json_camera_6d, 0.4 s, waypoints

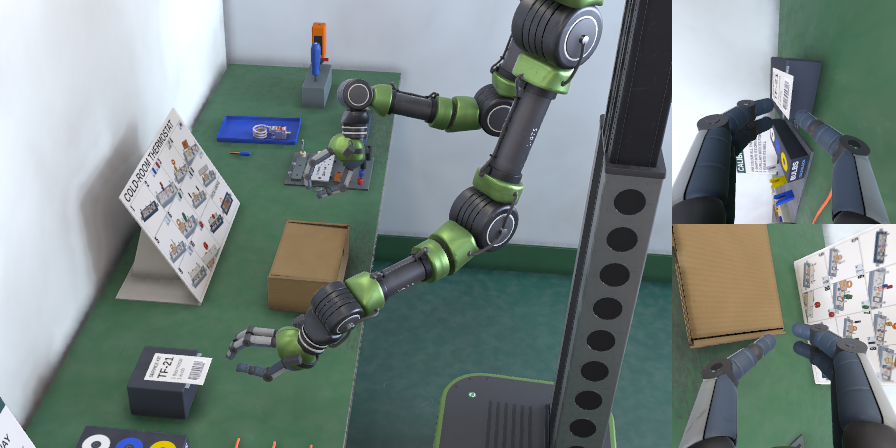R -47 -84 2138, -64 76 4, -76 -63 -19, 18, tips 0 -17 145, 12 17 146, -12 17 146. L -182 255 1734, -93 21 30, 33 82 46, 24, tips 0 21 145, 12 -20 146, -12 -19 147. Base. Camera 2068, 0 -84 -54
{"right": {"position": [-0.047, -0.084, 2.138], "rotation": [0.115, 0.152, -0.982, -0.756, -0.628, -0.186], "gripper": 0.018, "thumb": [0.000, -0.017, 0.145], "index": [0.012, 0.017, 0.146], "middle": [-0.012, 0.017, 0.146]}, "left": {"position": [-0.182, 0.255, 1.734], "rotation": [0.151, -0.530, 0.834, 0.334, 0.822, 0.461], "gripper": 0.024, "thumb": [0.000, 0.021, 0.145], "index": [0.012, -0.020, 0.146], "middle": [-0.012, -0.019, 0.147]}, "base": [0.000, 0.000, 0.000]}

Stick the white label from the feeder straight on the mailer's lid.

{"right": {"position": [-0.069, -0.076, 2.111], "rotation": [-0.206, 0.032, -0.978, -0.724, -0.678, 0.130], "gripper": 0.019, "thumb": [0.000, -0.019, 0.145], "index": [0.012, 0.017, 0.146], "middle": [-0.012, 0.018, 0.147]}, "left": {"position": [-0.198, 0.276, 1.742], "rotation": [0.124, -0.543, 0.831, 0.335, 0.811, 0.480], "gripper": 0.024, "thumb": [0.000, 0.021, 0.145], "index": [0.012, -0.020, 0.146], "middle": [-0.012, -0.019, 0.146]}, "base": [0.000, 0.000, 0.000]}
